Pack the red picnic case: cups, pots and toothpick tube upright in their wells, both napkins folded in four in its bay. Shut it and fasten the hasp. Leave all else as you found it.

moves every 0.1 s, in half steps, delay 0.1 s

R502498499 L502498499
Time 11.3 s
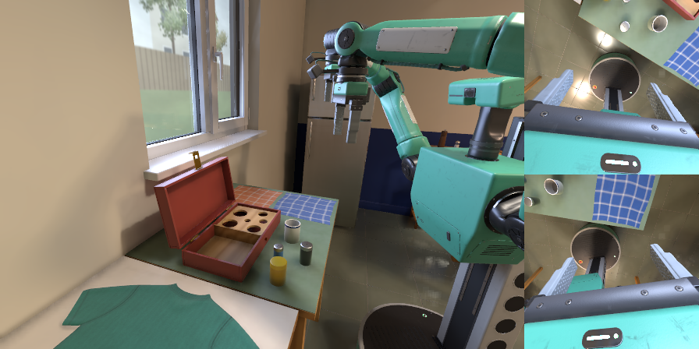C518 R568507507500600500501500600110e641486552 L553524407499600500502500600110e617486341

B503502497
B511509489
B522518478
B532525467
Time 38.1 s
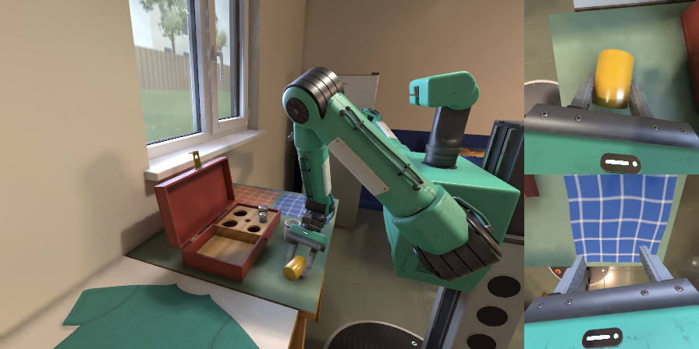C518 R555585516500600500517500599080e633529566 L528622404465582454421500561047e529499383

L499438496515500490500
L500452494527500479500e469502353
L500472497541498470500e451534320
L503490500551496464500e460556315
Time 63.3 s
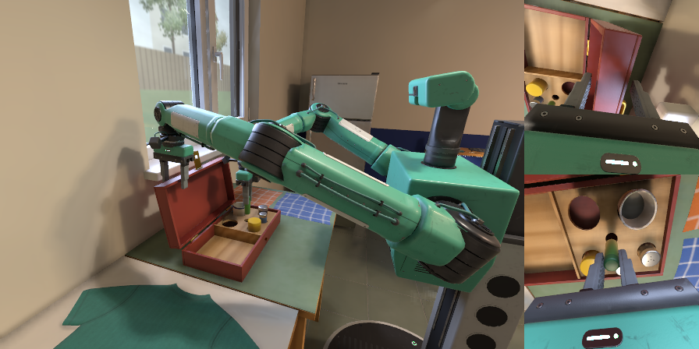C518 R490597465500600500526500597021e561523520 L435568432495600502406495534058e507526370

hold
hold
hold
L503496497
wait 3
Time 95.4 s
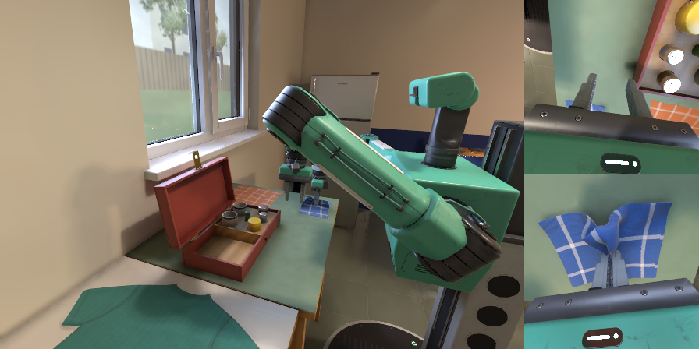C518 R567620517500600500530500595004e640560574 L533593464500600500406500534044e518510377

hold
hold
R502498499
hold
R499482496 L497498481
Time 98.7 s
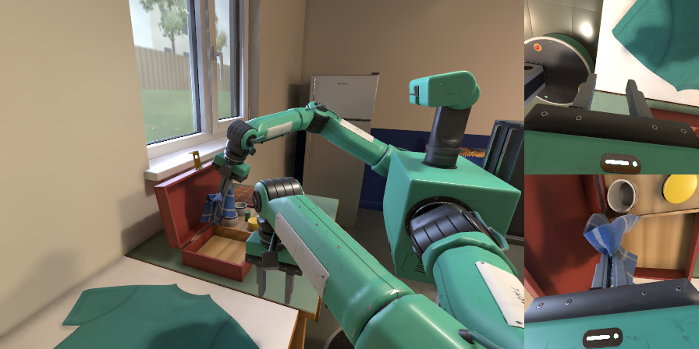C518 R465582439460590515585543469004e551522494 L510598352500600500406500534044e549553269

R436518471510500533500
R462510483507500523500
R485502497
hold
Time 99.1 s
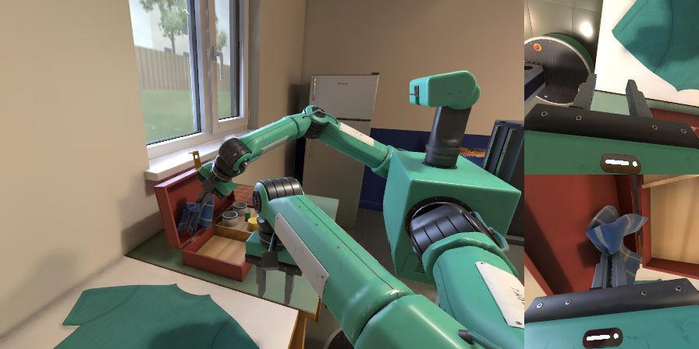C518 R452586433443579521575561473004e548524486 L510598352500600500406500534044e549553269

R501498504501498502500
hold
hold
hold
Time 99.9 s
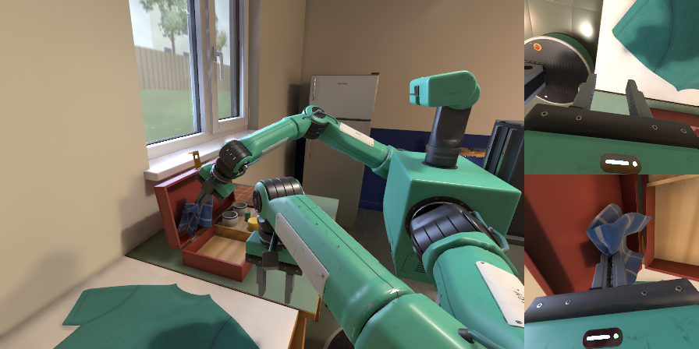C518 R452586434442579521574561474004e549524487 L510598353500600500406500534044e549553269

L504498502
hold
hold
R503498503
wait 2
R503498500
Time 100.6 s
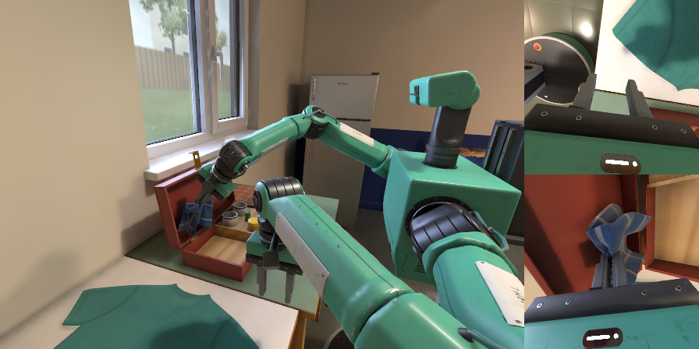C518 R452586434442579521574561474004e549524487 L510598353500600500406500534044e549553269

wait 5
R504524502
R506552500
R507570499500502500500
R515572495
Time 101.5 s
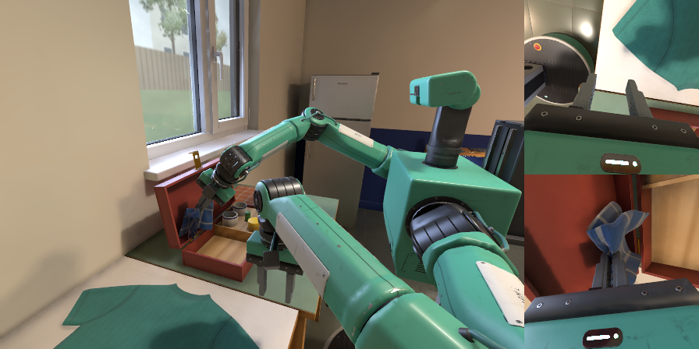C518 R452593434442579521574561474004e547528487 L510598353500600500406500534044e549553269

R533566490499500498500
R548554485
R555548482497500497500
R557544480
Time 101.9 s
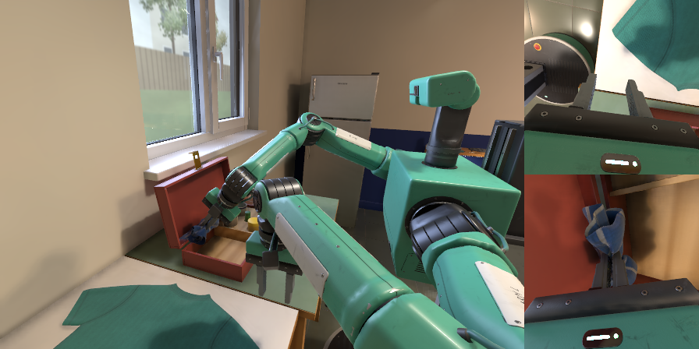C518 R460608431443580521575560473004e546531487 L510598353500600500406500534044e549553269

R555538482499500496500e499500493
R555532482
R555528482
R554526483499500498500
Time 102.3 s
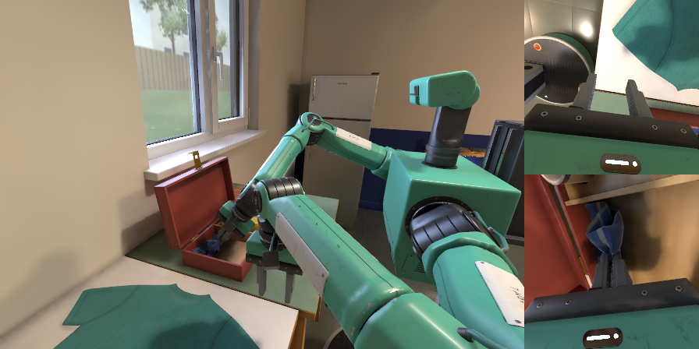C518 R472616427445581520576558473004e546530486 L510598353500600500406500534044e549553269

R549522484
R541520486499500498506
R525510492
R509498498500500500516
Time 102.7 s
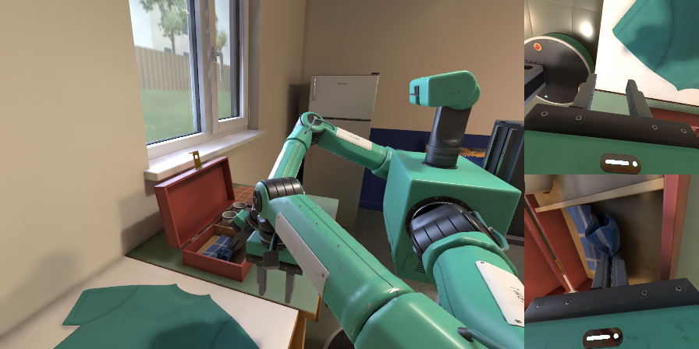C518 R481621424446582519577557472004e546530486 L510598353500600500406500534044e549553269

R503492500
R503492500
hold
hold
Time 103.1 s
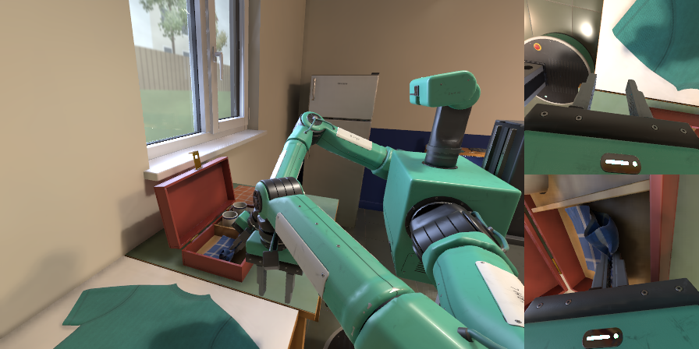C518 R481620423446582519577557472020e546530485 L510598353500600500406500534044e549553269

hold
hold
hold
R516470497
R532440494499500498500
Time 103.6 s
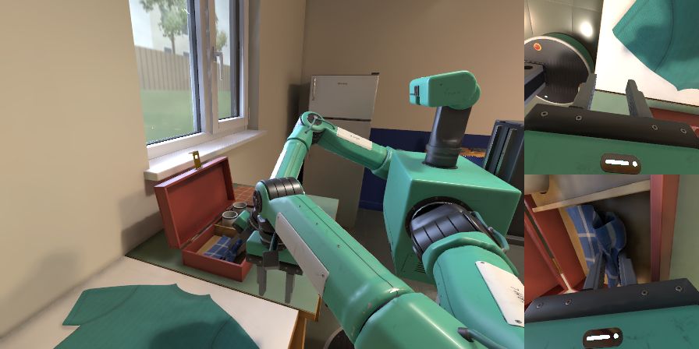C518 R482618423446582519577557472020e547528486 L510598353500600500406500534044e549553269

R538416501497500490500 L503496500
R536406517492500478500e529458543
R528410542488500468500e529472567
R522422568487500464500
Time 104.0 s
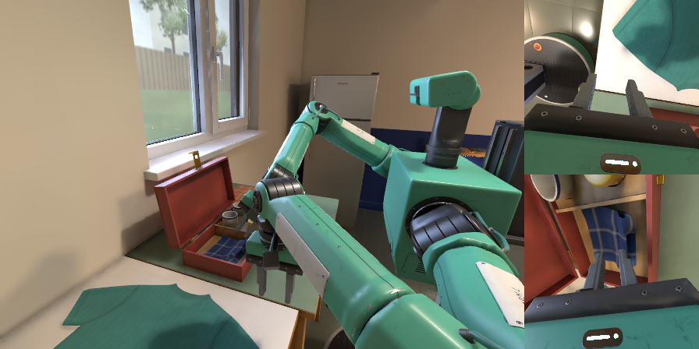C518 R490600426458590515584545470020e553519496 L510597353500600500406500534044e549553269

R520450594492500475500
R520478606
R523494612
R522496615
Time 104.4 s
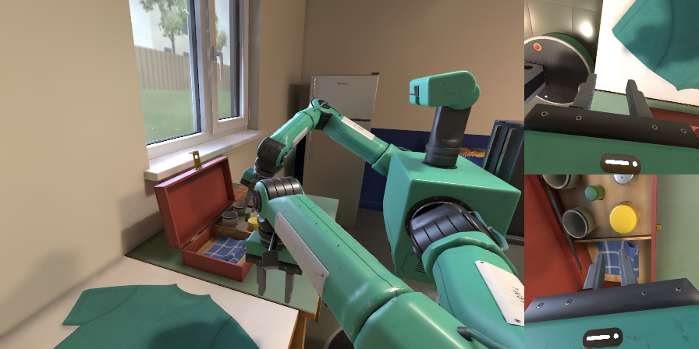C518 R494593448468594511589534468020e561519517 L510597353500600500406500534044e549553269

R521498616e553504586
R521500614e555506579
R520504612e555514577
R517508615500502500508e555522574
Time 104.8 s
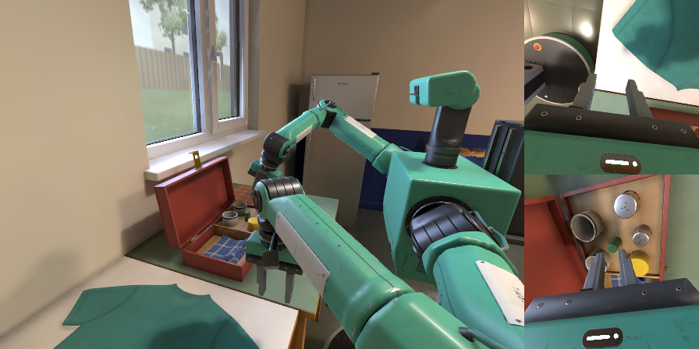C518 R498594472468594511588534468020e574521535 L510597353500600500406500534044e549553269

R514516615499502496500e553526568
R511522611498502491518e546532560
R510530610495502485500e539538551
R506536608493504482517e531540542
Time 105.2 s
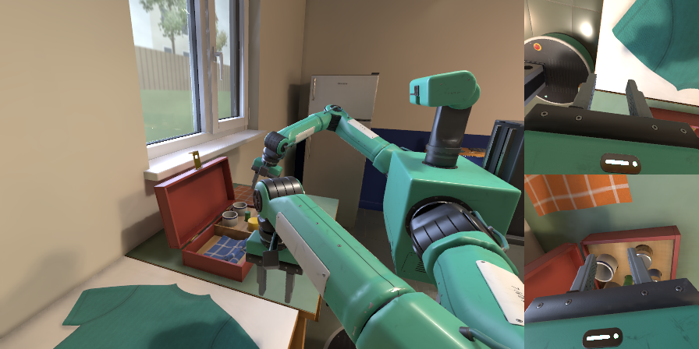C518 R500599497474596509590528466046e585527549 L510597353500600500406500534044e549553269

R502542607493504482500
R501546602493504482517
R501546602494504481500
R501546602494504481517
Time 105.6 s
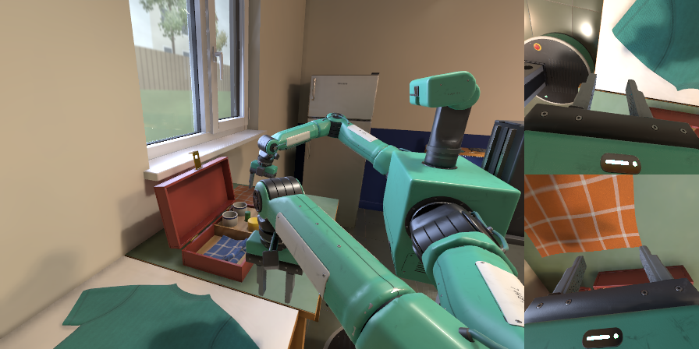C518 R500608519488599504592513463080e589537556 L510597353500600500406500534044e549553269

R499548601493504482500e496536511
R500548592494504484503e488534505
R501554562497502490500e486534502
R500560531499500496500e487532500
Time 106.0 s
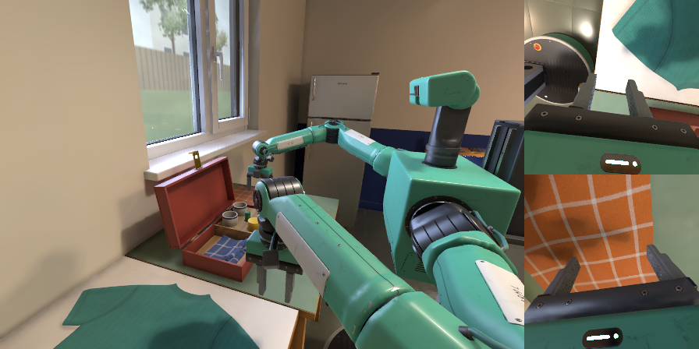C518 R500620538500600500592500460100e588545558 L510597353500600500406500534044e549553269

R502550511
R501532502
R502514499 L503498500
hold
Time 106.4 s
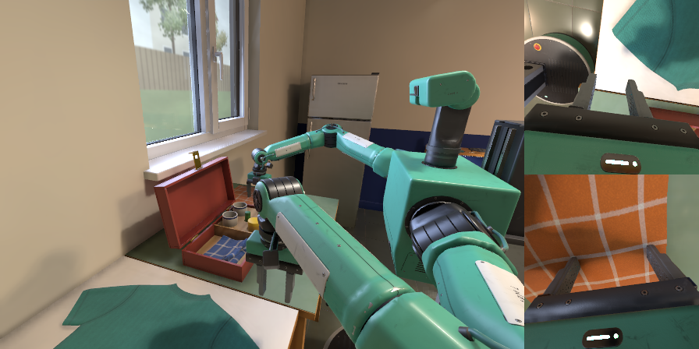C518 R500627540500600500592500460100e587548558 L510597353500600500406500534044e549553269

hold
R526508491 L505496530
R552508481 L511492562
R573508477 L515488588e440426556
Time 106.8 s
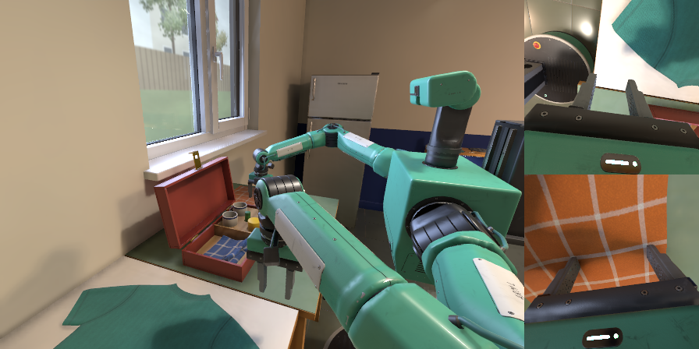C518 R504627537500600500592500460100e591547560 L511597359500600500406500534044e545548273

R581506475 L518488603e432418574
R586506474 L519488611e431418588
R586506471 L517488609e435426596
R586506471 L517486609e440434602
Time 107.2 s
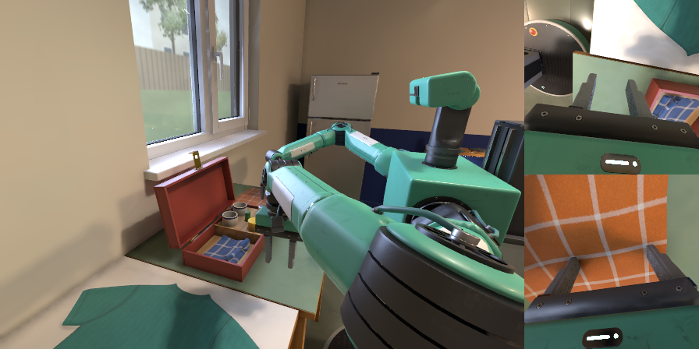C518 R521627532500600500592500460100e604546566 L514595382500600499406500534044e530530291

R586506471 L517488609e445442605
R586506471 L519490611e450450611
R586506471 L520492609e456458612
R586506471 L522498608e462468612
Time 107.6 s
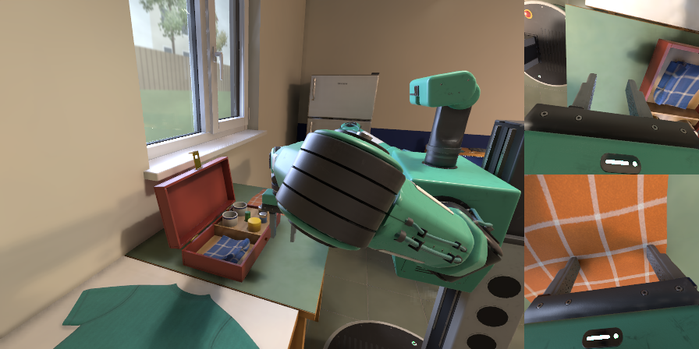C518 R539627525500600500592500460100e617546570 L518593406500600499406501534044e520519315

R585506470e556528516 L522502608503500500500e467476612
R585506470e554534514 L526506610507500499500e472486608
R583506471 L527510608509500498500e477494602
R573506474 L527516606509500498500e479502602
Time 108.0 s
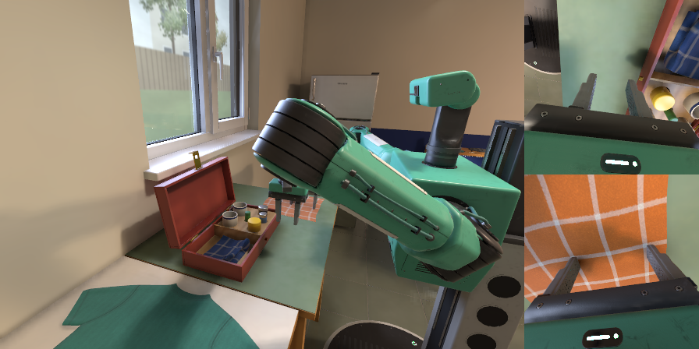C518 R556627519499600499592500460100e629552573 L524594429501600502406500534044e514514339

R557502480502500499500 L529518607510500497500e484506601
R534482487 L530520606510500497500
R513458500500500500490 L529520604509500498500
R502446530494500502485 L530520603509500498500
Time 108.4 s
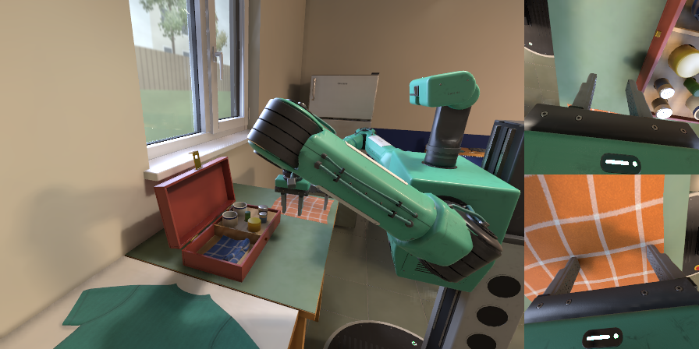C518 R564623517500600500592500460094e636553573 L530599453504600508406501534044e511516362

R500448558488498505474 L530522603511500498500e500520595
R498456578485496505500 L532522605511500498500e507520594
R496464585485494505484 L530520603509498498500
R495468583485494505500 L528520603509498498500
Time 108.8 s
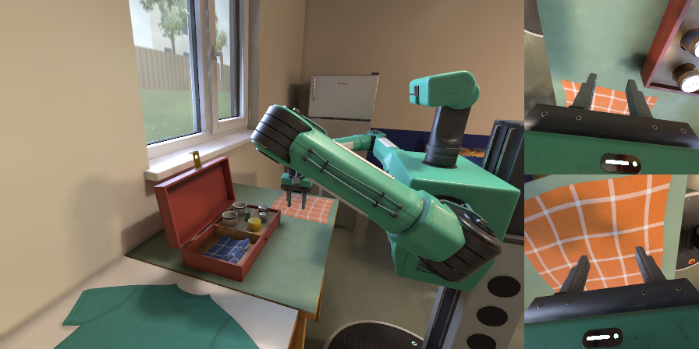C518 R563614533496599490593499463052e651558573 L537604476506599514406501533044e513521383

R496470578487496506492 L527520598509500498500
R498476562490496506500 L522516578509500498500
R499482545493498504500 L517512557507500499500
R500488521496498501500 L508504528
